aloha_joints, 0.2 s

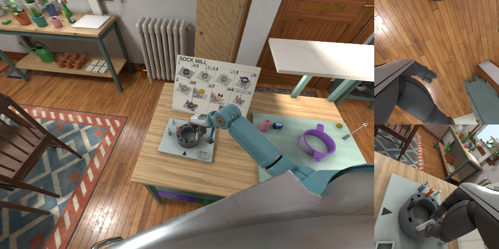R joints 8 21 -16 99 27 -62 -8, 448 -210 900, 1 -1 -100, 90 43 1, 2, tips 15 34 124, 16 56 126, 6 45 62. L joints -45 15 -1 66 2 -56 -1, -258 381 718, -95 20 -25, -27 -9 96, 96, tips 15 12 123, 21 -106 124, 4 -106 125. Torso joints 458. Base. Head -21 54. Camera 96 -26 1505, 55 -21 -81, -36 -93 0
[-0.790, 0.254, -0.019, 1.148, 0.034, -0.980, -0.009, 1.00, 0.015, 0.012, 0.123, 0.021, -0.106, 0.124, 0.004, -0.106, 0.125, 0.137, 0.373, -0.271, 1.736, 0.469, -1.075, -0.145, 0.02, 0.015, 0.034, 0.124, 0.016, 0.056, 0.126, 0.006, 0.045, 0.062, 0.458, 0.000, 0.000, 0.000, -0.364, 0.942]

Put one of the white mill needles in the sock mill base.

[-0.790, 0.254, -0.019, 1.148, 0.034, -0.980, -0.009, 1.00, 0.015, 0.012, 0.123, 0.021, -0.106, 0.124, 0.004, -0.106, 0.125, 0.136, 0.372, -0.272, 1.727, 0.469, -1.064, -0.149, 0.00, 0.017, 0.048, 0.120, 0.018, 0.043, 0.121, 0.006, 0.045, 0.062, 0.458, 0.000, 0.000, 0.000, -0.364, 0.942]
